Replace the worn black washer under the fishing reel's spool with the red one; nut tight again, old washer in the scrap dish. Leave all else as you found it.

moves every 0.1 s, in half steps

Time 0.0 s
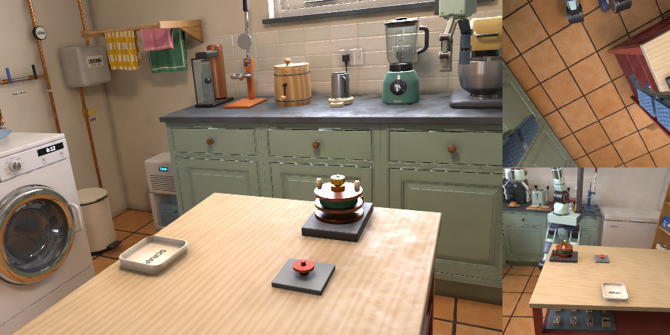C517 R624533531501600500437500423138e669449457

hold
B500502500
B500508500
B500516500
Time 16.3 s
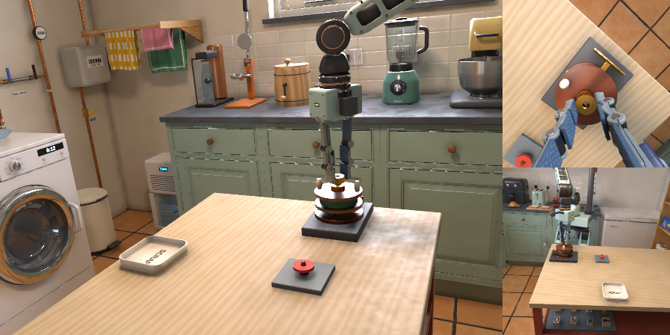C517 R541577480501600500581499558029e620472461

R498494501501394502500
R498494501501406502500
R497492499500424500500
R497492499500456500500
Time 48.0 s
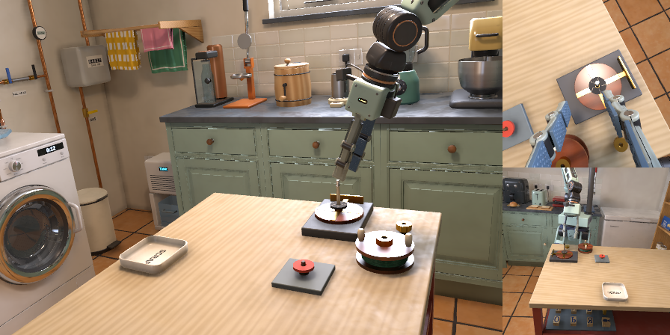C517 R544571472470593521558500581052e638456449

R482512561512500516500
R490518538510500513500
R495512515507500508500
R499504503
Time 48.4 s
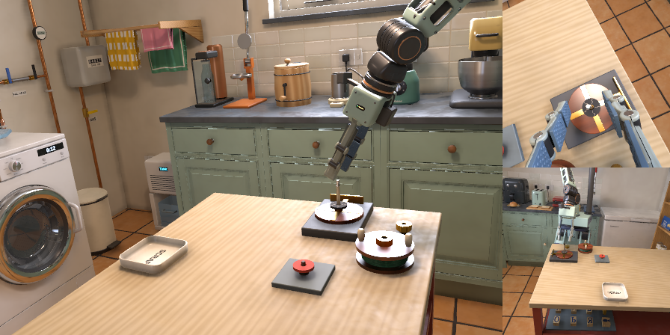C517 R542573479463589526558500582052e637457449

hold
hold
R500520500
R502540499
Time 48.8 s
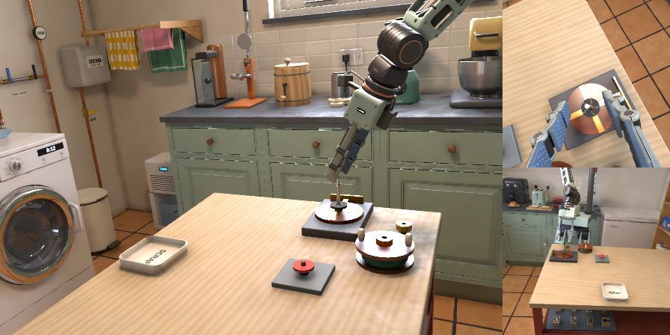C517 R543576479463589526558500581052e636457449

R500554500
R500558500
R500554500
R501544497
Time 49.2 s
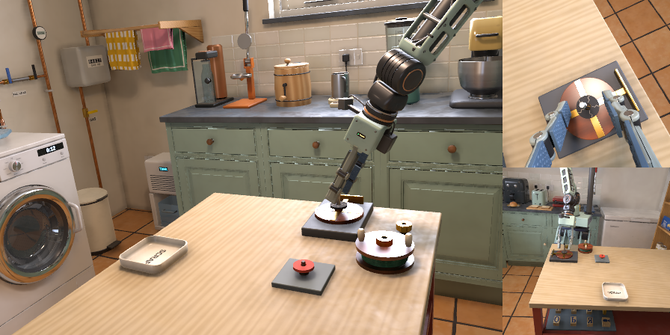C517 R543588480463589526558500581052e628460450

R501534497
R500526500
R501516502
hold
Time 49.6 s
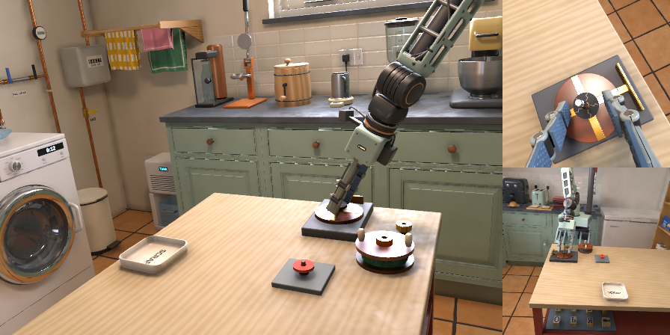C517 R543593479463589526558500581052e624462449

hold
R500498500500500500478
R500500500
hold
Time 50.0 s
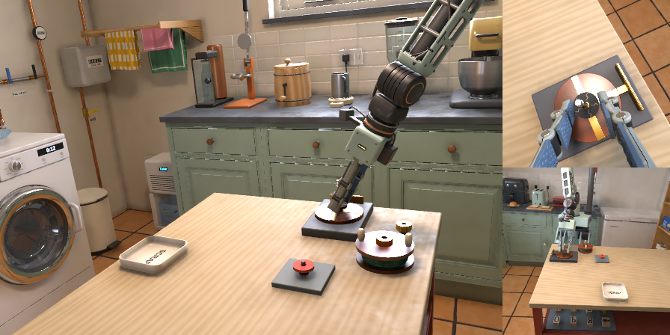C517 R543593479463589526558500581037e624462449

hold
R500500500
hold
hold
R500480500
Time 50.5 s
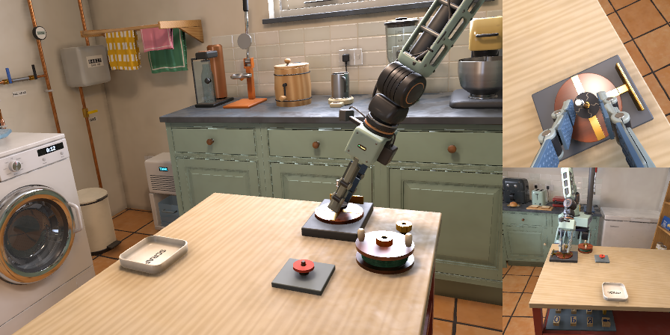C517 R543592479463589526558500581036e624462449

R500460500
R502450499
R500446500
R500444500
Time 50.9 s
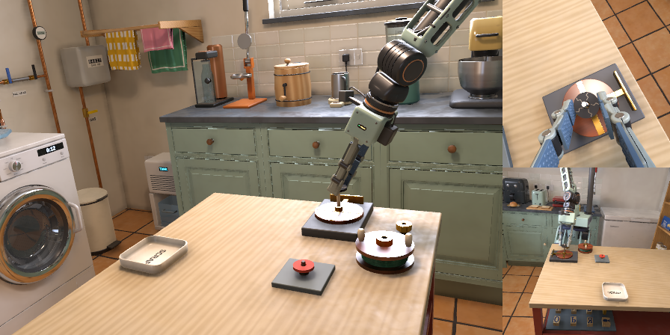C517 R543581479463589526558500581036e631459450

R495446499
R471454494502496503500
R441464486504494507500
R415482478505492509500
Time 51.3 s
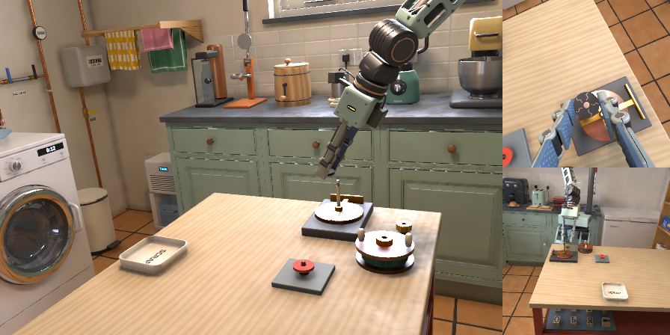C517 R534572477459587527556500583036e633458449

R400494475507492512500
R392498473506492515500
R391498471506490515500
R393500472505490513500
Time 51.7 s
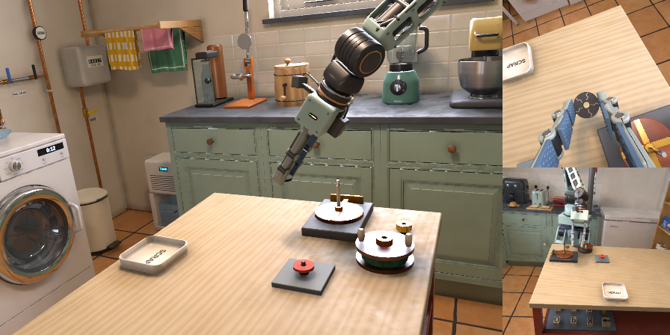C517 R511571471450582527550501587036e620464449

R393500472506490515500
R390498474506490515500
R392498473506490515500
R390498474508490514500
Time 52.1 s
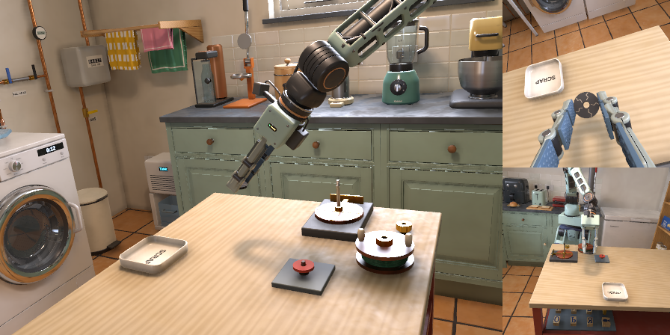C517 R487571465441576527543502590036e607474447

R391500471508490514500
R391500471506490515500
R392504473506490515500
R393516474507490517500
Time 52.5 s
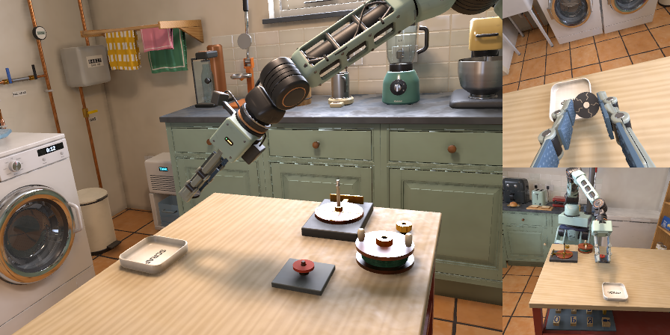C517 R464572458432569526536501593036e594487444

R395530475507490517500
R411550478506490515500
R431566485504494511500
R459564489504496507500
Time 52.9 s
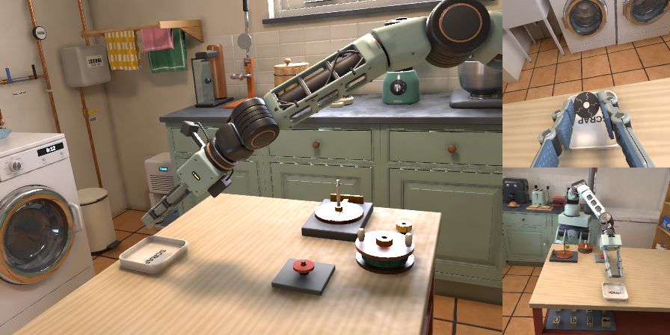C517 R446584454426563524531501595036e582508439

R484550496
R496526500
hold
hold
hold
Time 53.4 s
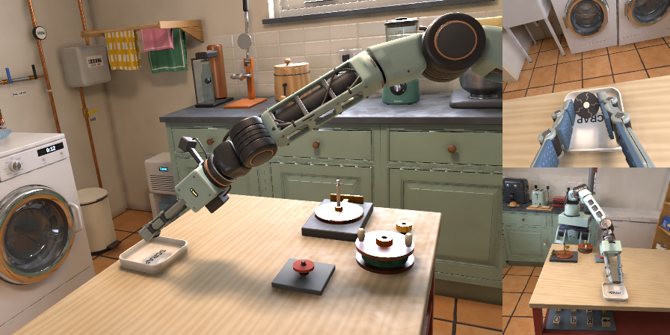C517 R445589454425562524530500595036e580514437

R500522500
R498544501
R496552500
R498542501
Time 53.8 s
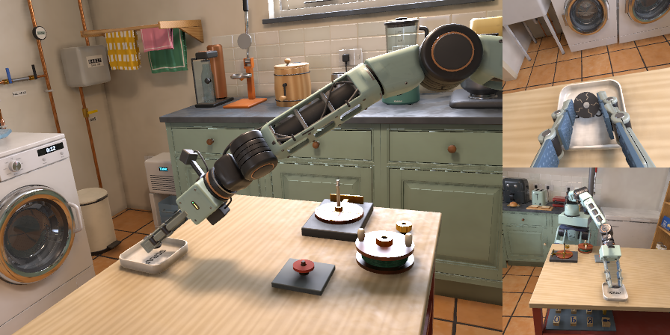C517 R445596454425562524530500595036e578518436

R501528502e497520502
R500514500
R500508500
R500502500500500500511
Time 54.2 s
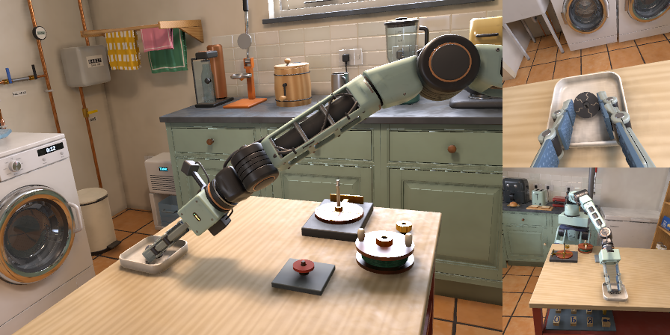C517 R445601454425562524530500595036e578521436

hold
hold
hold
hold
hold
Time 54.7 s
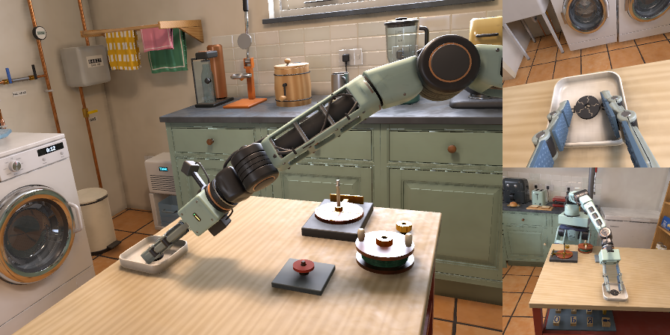C517 R445601454425562524530500595047e578521436

R500490500
R500480500
R500472500
R503468501500500500505
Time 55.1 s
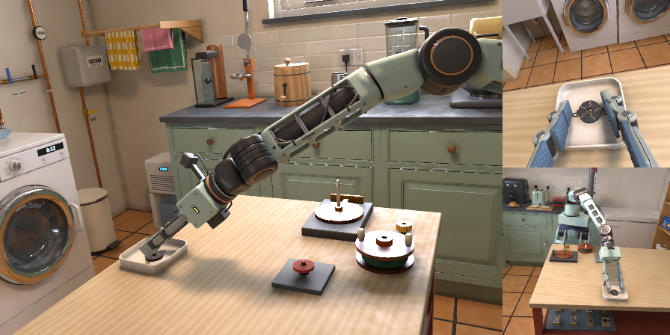C517 R445596454425562524530500595047e578519437

R513456495498500497500
R530442487496502493500
R559448478491504480500
R583468468486506469500
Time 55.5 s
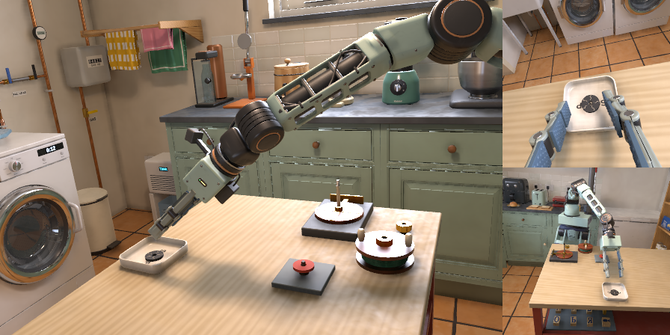C517 R454585451432570523533501594052e583506440

R597484460486506464500
R601496455486504464500
R602504457483504463500
R605506458483506463500
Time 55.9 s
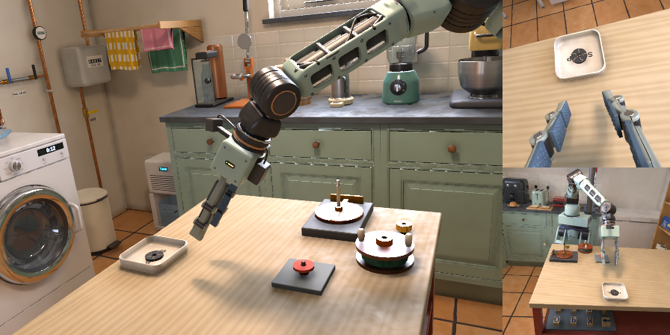C517 R476584442453587517537502593052e590494444

R605504458485506462500
R603504459485506462500e519484517
R605504458484506465500
R603504459486506469500
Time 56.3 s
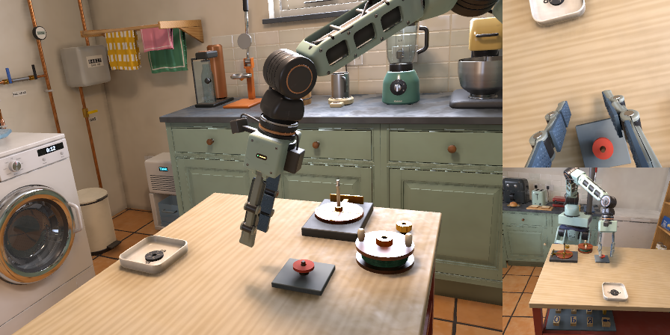C517 R499584433476597509542502591052e595488447

R599506459486506469500
R592512463486504469500
R567520475488504472500
R541524483491504477500
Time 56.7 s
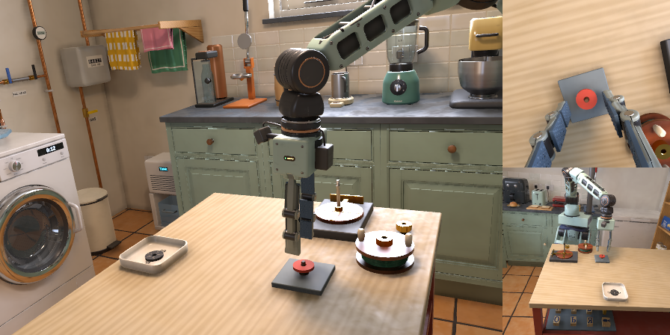C517 R516587427496600502545500589052e598485449

R517520490495502487500
R505508497
R502500499499500498500
hold
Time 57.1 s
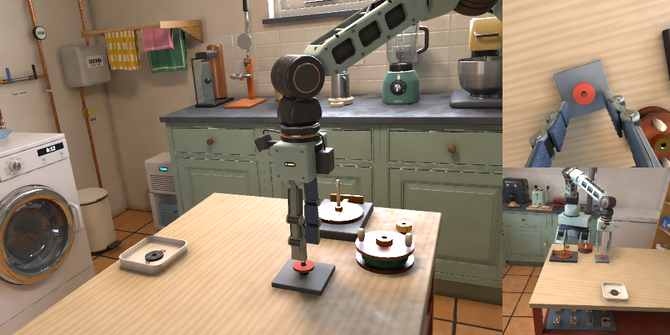C517 R517589426500600500546500589052e596487449

R500502500
hold
hold
R496512500
R492524502
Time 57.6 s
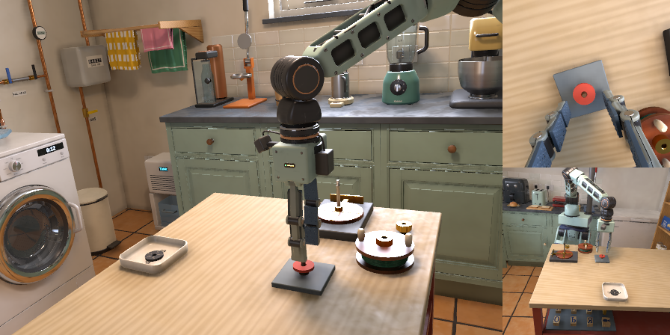C517 R517590426500600500546500589052e596488449

R492530502
R494528501
R496524500
R498518501
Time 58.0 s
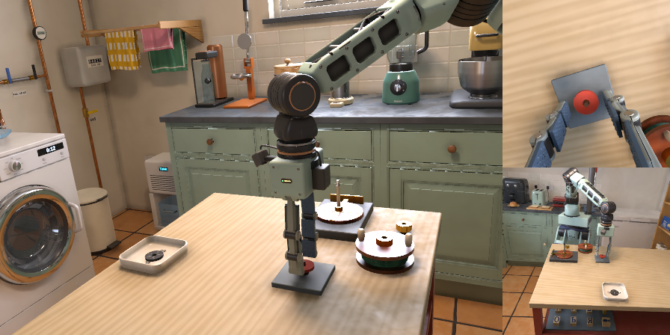C517 R515596426500600500546500589052e593492449

R500510500
hold
hold
R500500500500500500477
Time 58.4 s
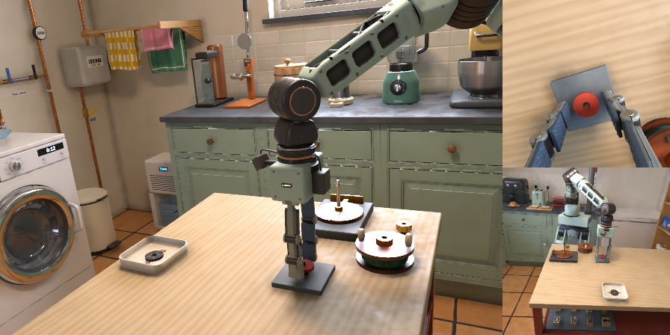C517 R516597426500600500546500589052e593492449

hold
hold
hold
hold
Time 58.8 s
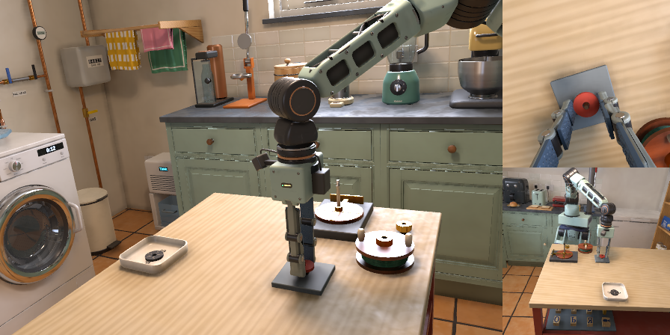C517 R515597426500600500546500589037e593492449

hold
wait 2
R500492500
R500484500
R501478502
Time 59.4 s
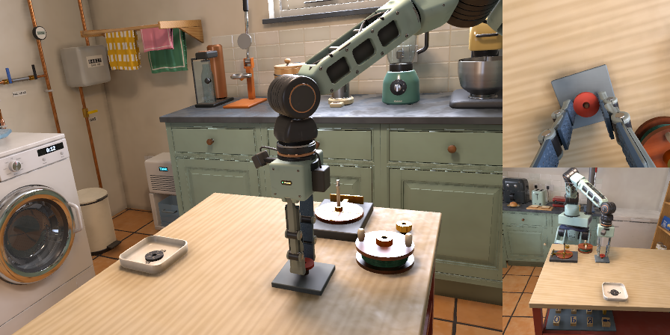C517 R515595426500600500546500589036e593492449

R501472502
R502454503
R506436510
R515424530500502500500
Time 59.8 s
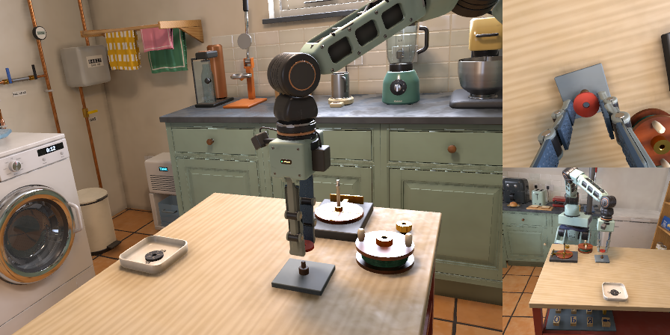C517 R516586427500600500546500589036e597487449

R526422552499504498500
R537438576499506498500
R544464592500510500500
R547486597500510500500
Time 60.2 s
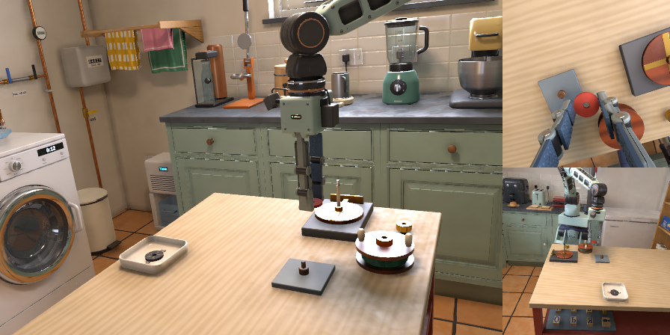C517 R523573443500600500550500587036e607478455

R548494602500508500500e549486545
R548500602501508497500
R547500600501510497500
R546502596500508500500
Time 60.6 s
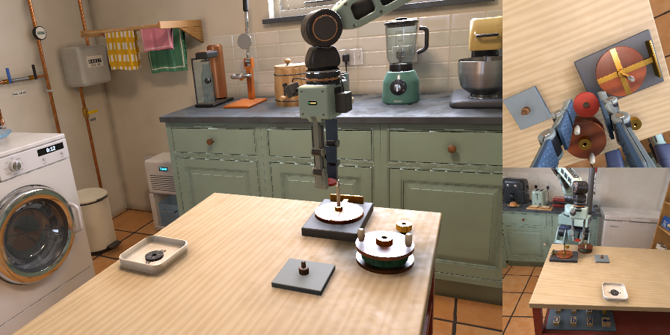C517 R534572465500600500556500583036e618476464

R545506589500506500500
R533518569502506499500
R516526539502504499500
R506518515502502499500
